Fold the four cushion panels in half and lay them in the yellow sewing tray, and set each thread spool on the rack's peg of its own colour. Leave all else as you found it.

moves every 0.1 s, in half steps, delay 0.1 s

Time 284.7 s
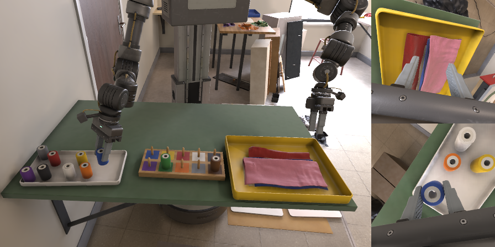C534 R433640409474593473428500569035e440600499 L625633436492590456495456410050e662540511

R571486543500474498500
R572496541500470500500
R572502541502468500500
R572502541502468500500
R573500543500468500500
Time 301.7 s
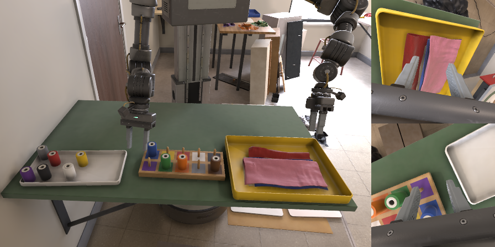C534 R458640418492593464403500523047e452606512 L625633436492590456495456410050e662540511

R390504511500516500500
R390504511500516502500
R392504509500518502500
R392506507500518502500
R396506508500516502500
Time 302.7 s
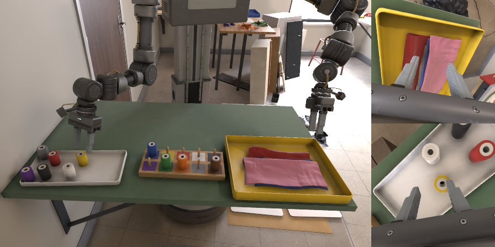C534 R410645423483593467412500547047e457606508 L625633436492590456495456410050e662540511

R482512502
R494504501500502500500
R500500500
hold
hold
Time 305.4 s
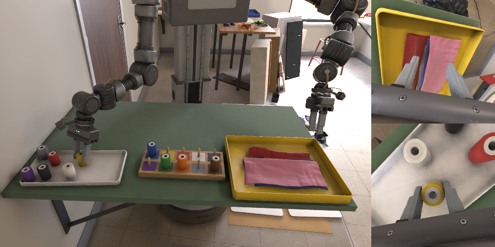C534 R406657423482593467412500548035e458605506 L625633436492590456495456410050e662540511

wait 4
R500488500
R500472500
R500456500
R502446502
R502436500
R508432501500498500500
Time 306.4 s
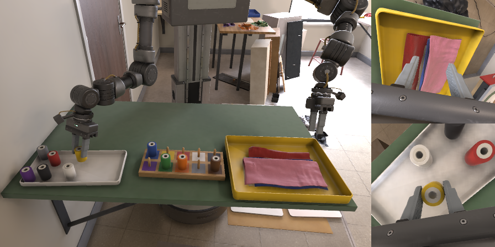C534 R407650423482593467412500548035e457605507 L625633436492590456495456410050e662540511

R534434502500494500500
R564444506500492500500
R579466510500490500500
R583486510500488500500
R586500508500486500500
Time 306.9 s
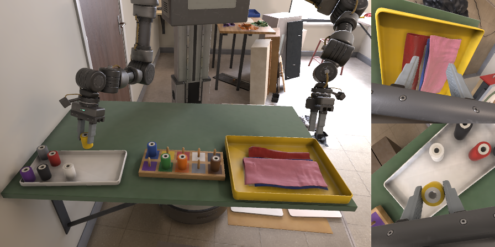C534 R417635424483593466410500544035e454606512 L625633436492590456495456410050e662540511

R588502507500486500500
R592502507500486498500
R594500509500488498500
R596500509500488500500
R595500511500486500500
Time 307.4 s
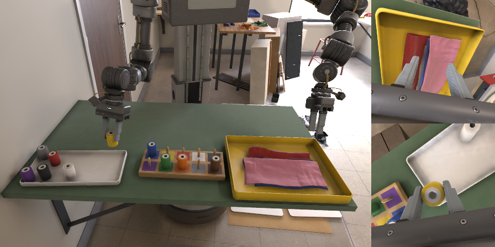C534 R437635426487593465406500534035e453607519 L625633436492590456495456410050e662540511

R595502511500486498500
R598500508500486498500
R598500508500486500500
R596500507498486500500
R590500509498488498500
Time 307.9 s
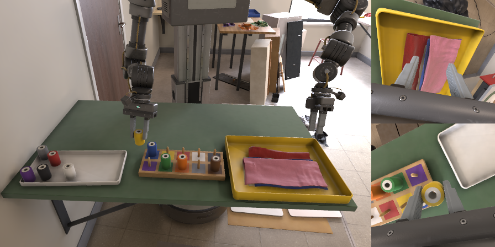C534 R464636429491593464403499522035e445605519 L625633436492590456495456410050e662540511

R584500508500488498500
R570506506500490498500
R558512503500492500500
R542516503
R528514501500496500500
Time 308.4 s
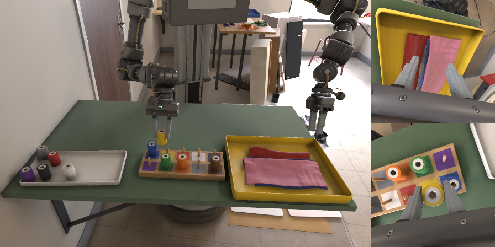C534 R483637431495593463401500513035e442604513 L625633436492590456495456410050e662540511

R514510502
hold
R502500502500500498500
hold
hold
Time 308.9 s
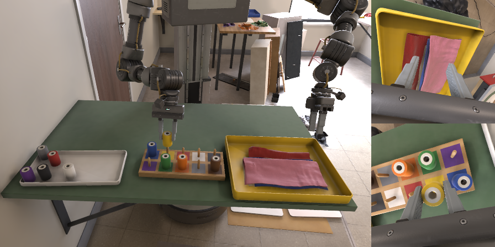C534 R487639431495593463401500512035e443604511 L625633436492590456495456410050e662540511

R498500500
R498504500
R498508500
R500510500
R500510500
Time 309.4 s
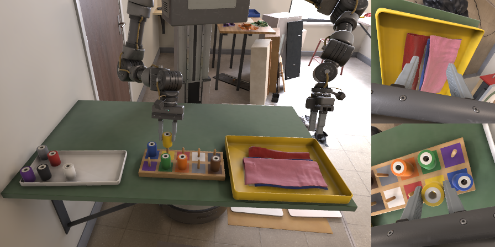C534 R487640431496593463401500512035e443604512 L625633436492590456495456410050e662540511

R500512500
R500512500
R500512500
R500512500
R500512500
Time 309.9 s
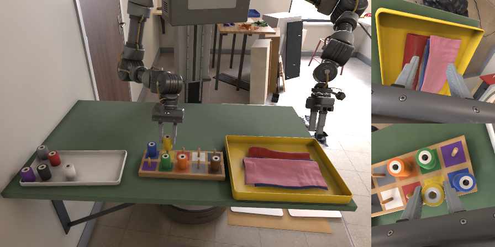C534 R487643431496593463401500512035e443604513 L625633436492590456495456410050e662540511

R500512500
R500512500
R500510500
R500510500
R500512500
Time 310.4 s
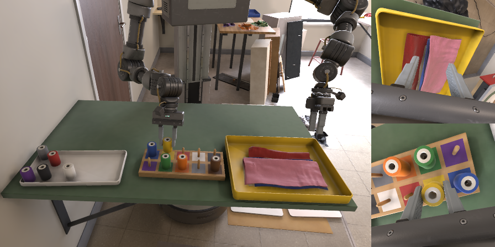C534 R487646431496593463401500512035e443604513 L625633436492590456495456410050e662540511

R500512500
R500512502
R500512500
R500512500
R500512500
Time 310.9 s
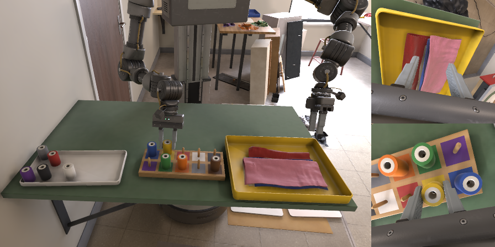C534 R487650431496593463401500512035e443604514 L625633436492590456495456410050e662540511

R500512502
R500512500
R500510500
hold
hold
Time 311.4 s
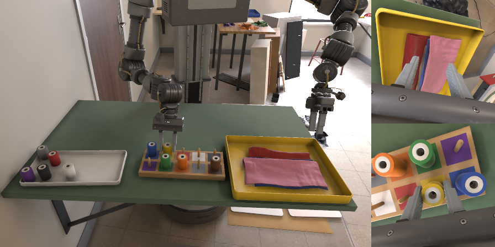C534 R487652431496593463401500512035e444605514 L625633436492590456495456410050e662540511

R500502500500500500512
hold
hold
R500500500
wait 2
R500484502
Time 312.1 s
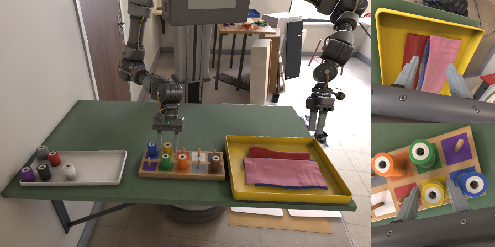C534 R487653431496593463401500512047e444605514 L625633436492590456495456410050e662540511

R500468500
R498454500
R492448497
R465450490500504500500
R434458480500508502500
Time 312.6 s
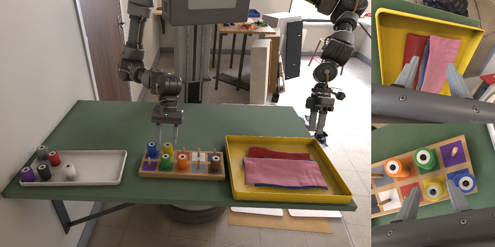C534 R486643430496593462401500512047e443604513 L625633436492590456495456410050e662540511

R412474477502510502500
R406490475500512500500
R402500474500512500500
R401502472500514500500
R401502472500514502500
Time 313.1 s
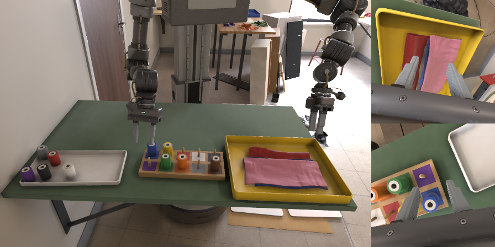C534 R464639425492593464402500521047e449606518 L625633436492590456495456410050e662540511

R399502472500512502500
R397502471500512502500
R397502471498512500500
R399504472500512502500
R399504472500514502500
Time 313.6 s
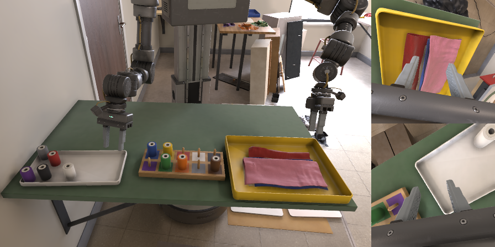C534 R438640418489593464405500531047e456606513 L625633436492590456495456410050e662540511

R399504470500514502500
R401506472500512500500
R406506475500512500500
R412508477500512502500
R424516481500508502500
